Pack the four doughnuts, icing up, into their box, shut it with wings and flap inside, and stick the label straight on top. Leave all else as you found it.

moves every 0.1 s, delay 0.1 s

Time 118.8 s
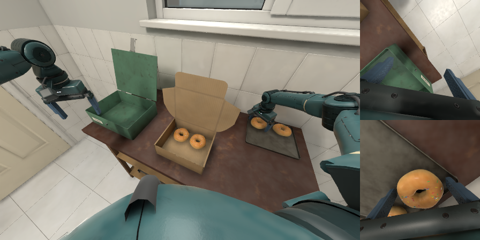C545 R621634377519598509459500591106e605548305 L404578335500600500403500477110e379533266 E487545

hold
R500500500
hold
hold
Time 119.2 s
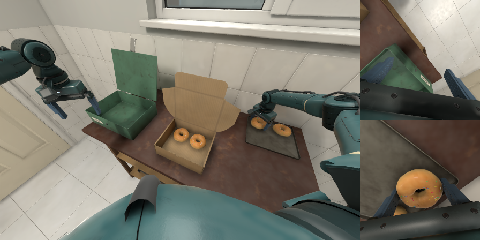C545 R621634377519598509459500591083e605548305 L404578335500600500403500477110e379533266 E487545

R500500500
R500500500500500500495
hold
hold
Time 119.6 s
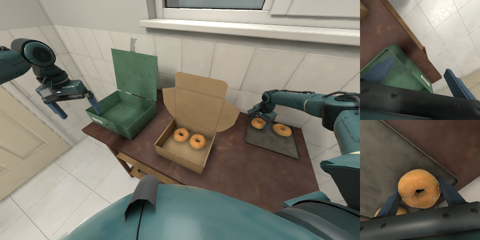C545 R621634377519598509459500591077e605548305 L404578335500600500403500477110e379533266 E487545

hold
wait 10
R500486500
R498472498
R493463489500498500500
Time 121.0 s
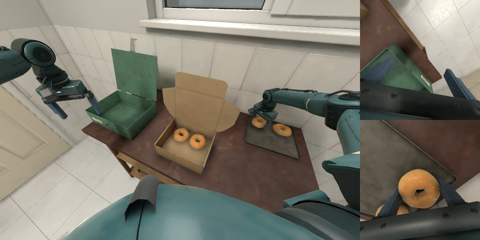C545 R621628377519598509459500591076e607545303 L404578335500600500403500477110e379533266 E487545

R486464478500496500500
R480472467500494500500
R475482460500492500500
R473490456500492500500
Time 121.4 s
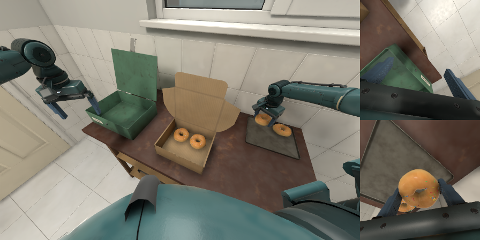C545 R613616364519598511452500587076e619538289 L404578335500600500403500477110e379533266 E487545

R471494454499492501500
R471498455499491501500
R470500455499491500500
R470501455499492500500
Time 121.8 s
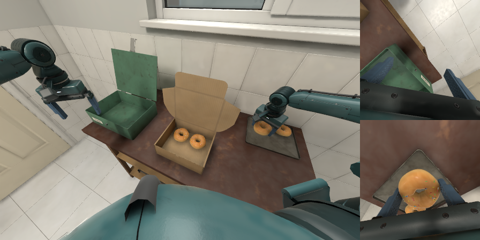C545 R602615348517598513442500581076e625538278 L404578335500600500403500477110e379533266 E487545

R469500455499492501500
R468500457500491501500
R466499459500491500500
R461497465499492500500
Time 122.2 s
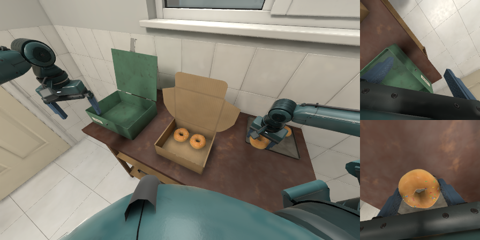C545 R587615327515598515431500572076e629539267 L404578335500600500403500477110e379533266 E487545

R457495472499492500500
R451494483499492500500
R449494494499493500500e482495545 Le501500500
R448494502499494501500e474492554
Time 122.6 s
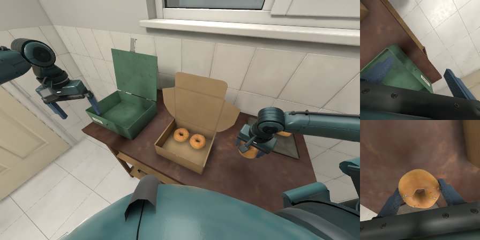C545 R567613319514598516423500564076e625539279 L404578335500600500403500477110e379533266 E487545

R448494506500495501500e468492553
R448495508500495500500e463494552
R448495510500495500500e457495549
R448496511500495500500e457496543
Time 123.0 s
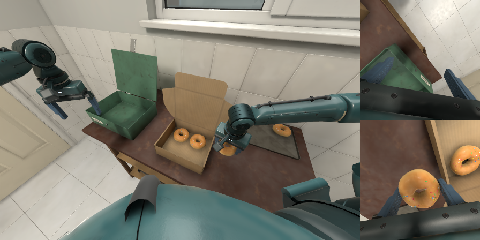C545 R544610323513598517419501558076e609536302 L404578335500600500403500477110e379533266 E487545

R448497511500495501500e454499537
R448499511500495501500e454499532
R448500511500496501500
R448502511500495500500
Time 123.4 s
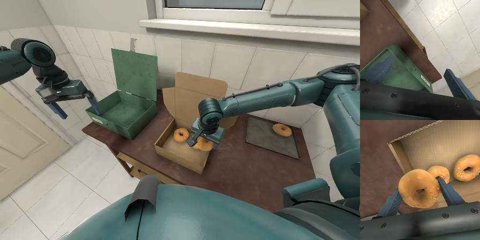C545 R522609327511598518415500553076e588535316 L404577335500600500403500477110e379533266 E487545

R448503511500495500500
R449503511500495501500
R450504511500495501500e453503511
R459504509500496500500
